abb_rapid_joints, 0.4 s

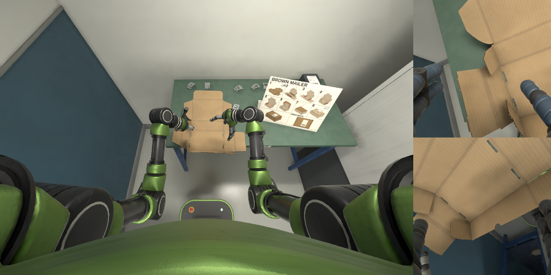R joints -2 6 103 45 -75 140, 543 -83 179, 1 33 -95, -66 -70 -25, 126, tips 0 -75 145, 12 74 147, -12 74 146. L joints -5 3 112 31 -96 63, 573 134 205, 61 3 -79, -38 -86 -33, 93, tips 0 55 146, 12 -54 147, -12 -54 147. Torso joints 746. Base. Head 0 62. Camera 98 0 912, 47 0 -88, 0 -100 0
T_ROB_R: MoveAbsJ [-2.2,5.8,103.1,45.1,-75.2,140.4], vmax, fine, tool0;
T_ROB_R: g_MoveTo 126.1;
T_ROB_R: Set_thumb [0.0,-75.4,145.2];
T_ROB_R: Set_index [11.5,73.7,146.6];
T_ROB_R: Set_middle [-11.5,73.5,146.4];
T_ROB_L: MoveAbsJ [-5.0,3.0,112.2,30.9,-96.2,62.8], vmax, fine, tool0;
T_ROB_L: g_MoveTo 92.7;
T_ROB_L: Set_thumb [0.0,55.5,145.5];
T_ROB_L: Set_index [11.5,-54.2,146.6];
T_ROB_L: Set_middle [-11.5,-54.4,146.6];
Set_torso [745.7];
Set_base [0.0,0.0,0.0];
Set_head [0.0,62.0];

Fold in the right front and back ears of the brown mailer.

T_ROB_R: MoveAbsJ [5.4,2.4,104.4,47.0,-71.4,152.3], vmax, fine, tool0;
T_ROB_R: g_MoveTo 125.9;
T_ROB_R: Set_thumb [0.0,-74.8,145.3];
T_ROB_R: Set_index [11.5,73.2,147.4];
T_ROB_R: Set_middle [-11.5,73.9,146.2];
T_ROB_L: MoveAbsJ [-8.6,5.3,102.6,33.9,-86.5,81.0], vmax, fine, tool0;
T_ROB_L: g_MoveTo 93.1;
T_ROB_L: Set_thumb [0.0,55.3,145.5];
T_ROB_L: Set_index [11.5,-54.1,146.5];
T_ROB_L: Set_middle [-11.5,-54.2,146.5];
Set_base [0.1,0.0,0.0];
